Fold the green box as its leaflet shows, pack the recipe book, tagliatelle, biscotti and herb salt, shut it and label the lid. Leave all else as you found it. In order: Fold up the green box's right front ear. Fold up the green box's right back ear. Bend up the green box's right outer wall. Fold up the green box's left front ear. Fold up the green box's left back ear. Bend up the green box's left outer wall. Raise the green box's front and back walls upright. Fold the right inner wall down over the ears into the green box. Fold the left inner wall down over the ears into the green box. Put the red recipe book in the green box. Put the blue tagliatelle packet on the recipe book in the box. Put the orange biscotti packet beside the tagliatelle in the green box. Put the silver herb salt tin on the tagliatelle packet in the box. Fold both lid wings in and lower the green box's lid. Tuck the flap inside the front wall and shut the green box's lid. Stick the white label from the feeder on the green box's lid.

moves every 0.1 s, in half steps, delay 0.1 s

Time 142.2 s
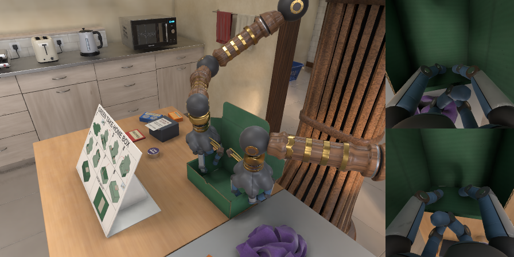C529 R510653462512597519403508521000t500464686i545499682m500474613r501513669e516581551 L547656410512597520520478595000t500522683i524497683m498527609r503487665e638580367

Ri490501499r511489492
Rt500531486i493501502r512489491
Rt500531485i494500501
Rt500531485i497501501r511487492
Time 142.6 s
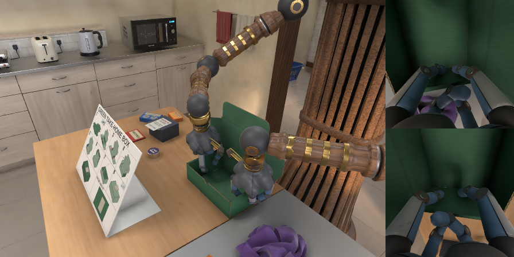C529 R510653462512597519403508521000t500467685i542499683m500474613r502515668e516581551 L547656410512597521520477595000t500522684i524497683m498526610r503486665e638580367

Rt500531484i499501500
Rt500531483i500502500r509486493
Rr508485495
Rt500518495
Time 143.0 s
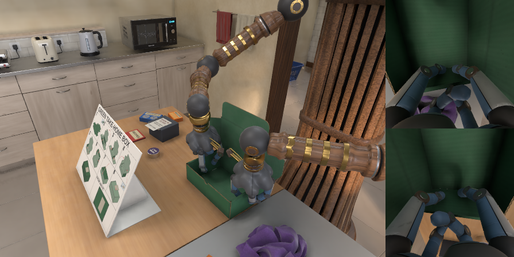C529 R510654462512597519403508521000t500471683i541500684m500474613r503516666e516581551 L547656410511597521520477595000t500522684i524497683m498526610r503486665e638580367

Rt500515497r508486495
Rt500512499r508487494
Rt500518495r510488493
Rt500524490r510489492
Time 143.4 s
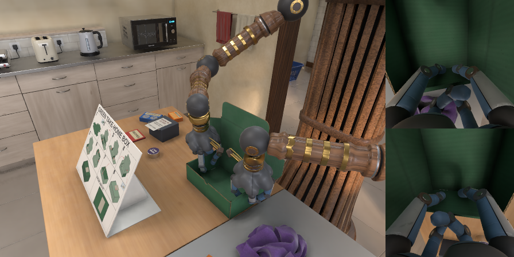C529 R509653462512597520402508521000t500471685i541501684m500474613r503514667e516581551 L547656410511597521520477595000t500522684i524497683m498526610r503486665e639580367

Rt500530484
Rt500510494i486499497r509489493
Rt500500496i492499500r510488492
Rt500492498i492499500
Rt500491498i493500500
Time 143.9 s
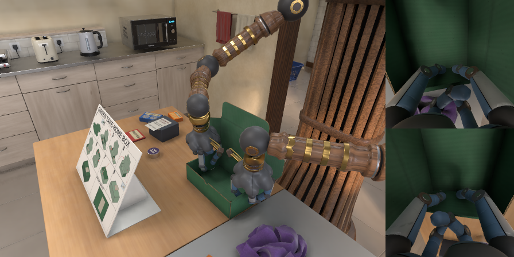C529 R509654462512597520402508521000t500471684i534500683m500474613r503514667e516581551 L547656410511597521520477595000t500522684i524497683m498526610r503486665e639580367

Rt500492500i493504500
Rt500496502i493508500r509492492
Ri491512499
hold
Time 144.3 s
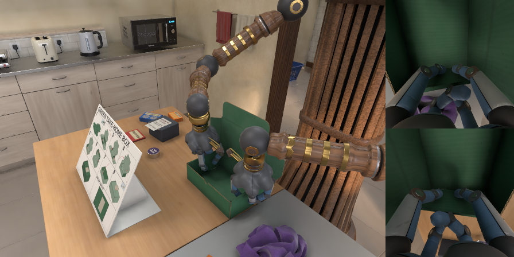C529 R509654462511598519402507520000t500461684i533496685m500474613r503509668e515581552 L547656410512597521520477595000t500522684i524497683m498526610r503486665e639580367

hold
hold
R498500507492502492500
R496498509484504488500
R500500506502502501500
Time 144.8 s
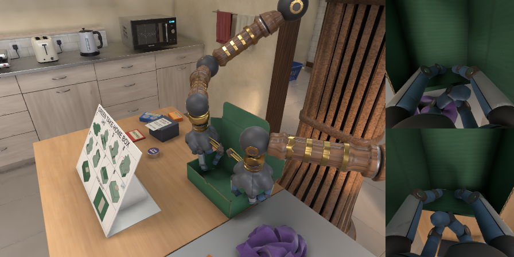C529 R509653462513598516402510519000t500461685i532497686m500474613r502509668e516582554 L547656410512597521520477595000t500522684i524497683m498526610r503486665e639580367

R501504498523496517500e473462447
R501504496523496515500r509494492
Ri493512498r510493491
Ri494512498r512492490
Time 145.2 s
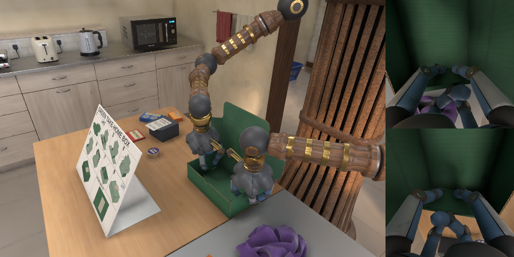C529 R509653462508597523402504518000t500461685i532495685m500474613r502508668e514578550 L547656410512597521520477595000t500522684i524497683m498526610r503486665e638580367

hold
Rt500517496i499505499r510492492
Rt500517497i483507494r513490489
Rt500517497
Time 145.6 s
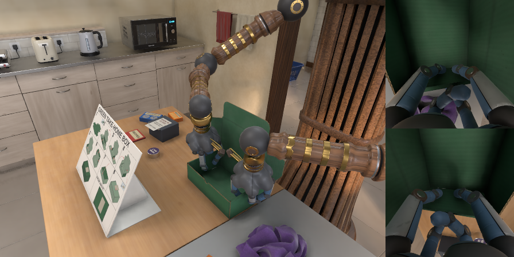C529 R509653462508597523402504518000t500463684i532495685m500474613r502507668e514578550 L547656410512597521520477595000t500522684i524497683m498526610r503486665e639580367

Rt500519494
Rt500523491i488505495
R499502502t500527488i488505495
Rt500528486i487505495
hold
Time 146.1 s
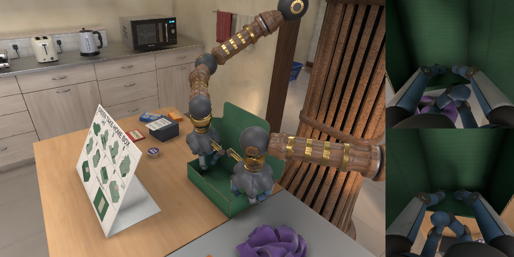C529 R509654462509597523402504519000t500471685i529498684m500474613r502508667e514578549 L547656410512597521520477595000t500522684i524497683m498526610r503486665e639580367

hold
hold
R495510503508496506500e490482480
R493516506513496509500e485474469
R493522506512496507500t500522491i487504495m500501501e488478472
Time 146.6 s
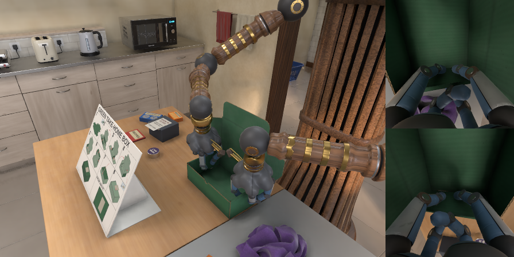C529 R509654462507597525402502519000t500472684i529499684m500474612r502510666e513577548 L547656410511597521520477595000t500522684i524497683m498526610r503486665e638580367

R492526508t500525489i486504494m500501503e492484479
R490532511507498504500t500526487i485505494m501502504e498494484
R490536511t500529484m501502506
R490540511t500530484i485506494m502503508
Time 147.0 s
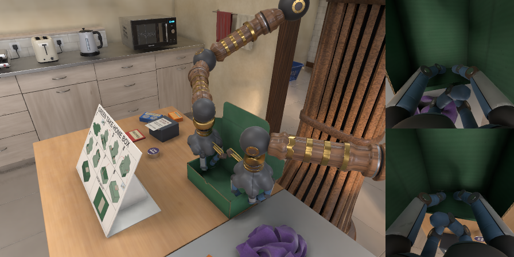C529 R509655462505596528402499519000t500473684i527498683m499474611r501510666e511573545 L547656410511597521520477595000t500522684i524497683m498526610r503486665e638580367

R491542513507496504500t500530483m503503511
R491540513
Rt500514495m502501505
Rt500522491m503501508
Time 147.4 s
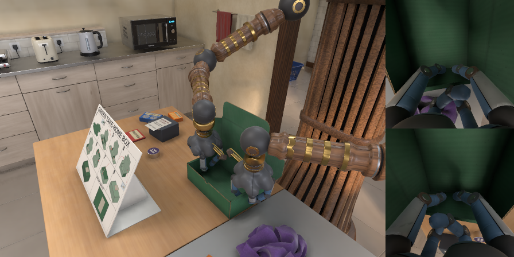C529 R509655462505596528402499518000t500474683i526498683m499473609r500510667e511573545 L547656410511597521520477595000t500522684i524497683m498526610r503486665e638580367

Rt500524489m504502510
Rm505504513 Lt500510500i507500500m503499505r497502504
Rm506505514 Lt500512500i507501500m505499507r491502507
Lt500513502i507501500m505499509r489504509
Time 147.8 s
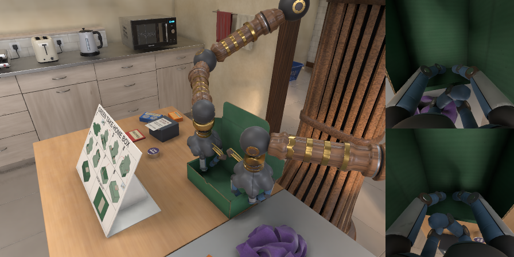C529 R509656462505596528402500518000t500473684i525497682m499472609r500510667e511573545 L547656410511597521520477595000t500523684i525497683m498527609r503486665e638580367

Lt500513501i507499500m505496513r489502508
L500510506t500513500i507497499m505496513r496500504
Lt500513500i507496500m504495514r501498501
Lt500511498i507495499m502495514r503498499
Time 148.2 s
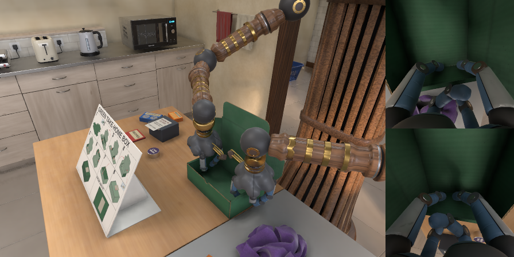C529 R509655462504596528402499518000t500473684i525497682m499473609r500510667e511573545 L548657409513597520521478595000t500542685i535498682m501528607r492489675e638580367

Lt500508496i507499501m500495514r503499498
Lt500507496i503502501m498495514
Lm497495514
Li499502501m497495514
